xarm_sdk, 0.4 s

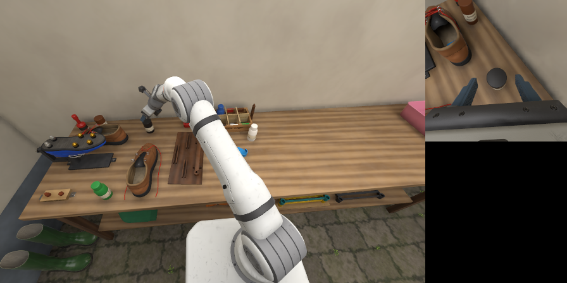R 743 442 135, 30 55 -78, 88 -48 0, 71. Base. Head -5 50. Camera 1 144 761, 64 -6 -77, -9 -100 0
arm.set_servo_cartesian([742.7, 441.7, 135.0, -179.7, -38.7, 61.3])
arm.set_gripper_position(549)
base.move(0.0, 0.0, 0.0)
head.move(-4.9, 50.1)

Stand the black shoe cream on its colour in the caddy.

arm.set_servo_cartesian([752.5, 460.9, 84.0, -179.8, -38.8, 61.3])
arm.set_gripper_position(496)
